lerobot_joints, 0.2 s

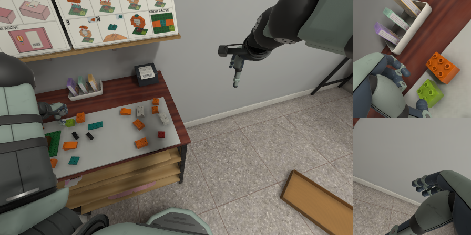R joints 154 14 41 96 46 -22 -11, 550 -115 1104, 0 0 -100, 100 0 0, 81, tips 13 -10 103, 18 89 104, 3 90 105, -11 90 102. L joints 122 24 -53 88 -41 6 -3, 469 567 854, -1 -2 -100, -92 -39 1, 28, tips 13 -11 91, 13 -68 91, 5 -37 62, -8 -34 55. Torso joints 673. Base. Camera 129 13 1398, 60 8 -79, 14 -99 0
{"right_j1.pos": 153.6, "right_j2.pos": 14.1, "right_j3.pos": 41.4, "right_j4.pos": 95.7, "right_j5.pos": 46.5, "right_j6.pos": -21.8, "right_j7.pos": -11.1, "right_grip.pos": 100, "right_thumb_x.pos": 12.5, "right_thumb_y.pos": -10.3, "right_thumb_z.pos": 103.3, "right_index_x.pos": 17.8, "right_index_y.pos": 89.0, "right_index_z.pos": 104.3, "right_middle_x.pos": 3.3, "right_middle_y.pos": 89.6, "right_middle_z.pos": 105.3, "right_ring_x.pos": -10.6, "right_ring_y.pos": 89.9, "right_ring_z.pos": 102.2, "left_j1.pos": 122.3, "left_j2.pos": 24.1, "left_j3.pos": -52.6, "left_j4.pos": 88.3, "left_j5.pos": -41.5, "left_j6.pos": 5.8, "left_j7.pos": -2.7, "left_grip.pos": 35, "left_thumb_x.pos": 12.7, "left_thumb_y.pos": -11.3, "left_thumb_z.pos": 90.8, "left_index_x.pos": 12.9, "left_index_y.pos": -67.8, "left_index_z.pos": 91.4, "left_middle_x.pos": 5.2, "left_middle_y.pos": -36.7, "left_middle_z.pos": 62.1, "left_ring_x.pos": -8.5, "left_ring_y.pos": -33.7, "left_ring_z.pos": 55.5, "t1.pos": 672.8, "forward.pos": 0.0, "left.pos": 0.0, "turn_left.pos": 0.0}

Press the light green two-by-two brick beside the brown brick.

{"right_j1.pos": 153.6, "right_j2.pos": 14.1, "right_j3.pos": 41.4, "right_j4.pos": 95.7, "right_j5.pos": 46.5, "right_j6.pos": -21.8, "right_j7.pos": -11.0, "right_grip.pos": 100, "right_thumb_x.pos": 12.5, "right_thumb_y.pos": -10.3, "right_thumb_z.pos": 103.3, "right_index_x.pos": 17.8, "right_index_y.pos": 89.0, "right_index_z.pos": 104.3, "right_middle_x.pos": 3.3, "right_middle_y.pos": 89.6, "right_middle_z.pos": 105.3, "right_ring_x.pos": -10.6, "right_ring_y.pos": 89.9, "right_ring_z.pos": 102.2, "left_j1.pos": 122.4, "left_j2.pos": 24.1, "left_j3.pos": -52.6, "left_j4.pos": 88.4, "left_j5.pos": -41.4, "left_j6.pos": 5.9, "left_j7.pos": -2.5, "left_grip.pos": 35, "left_thumb_x.pos": 12.7, "left_thumb_y.pos": -11.4, "left_thumb_z.pos": 90.9, "left_index_x.pos": 12.9, "left_index_y.pos": -68.1, "left_index_z.pos": 91.4, "left_middle_x.pos": 5.2, "left_middle_y.pos": -36.8, "left_middle_z.pos": 61.9, "left_ring_x.pos": -8.4, "left_ring_y.pos": -33.8, "left_ring_z.pos": 54.9, "t1.pos": 672.8, "forward.pos": 0.0, "left.pos": 0.0, "turn_left.pos": 0.0}
